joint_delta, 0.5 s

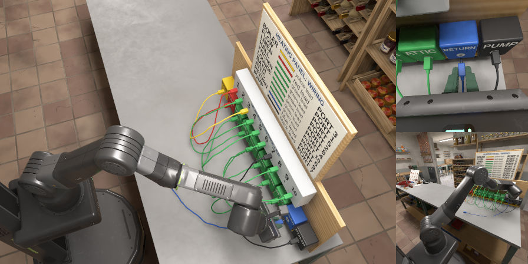R joints 32 55 47 26 47 -44, 722 -405 92, 61 0 -79, -1 -100 -1, 13. Torso joints 409. Base. Camera 377 -622 1178, 18 49 -85, 94 -35 0

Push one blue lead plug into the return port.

R492519466492507515487 B500500500
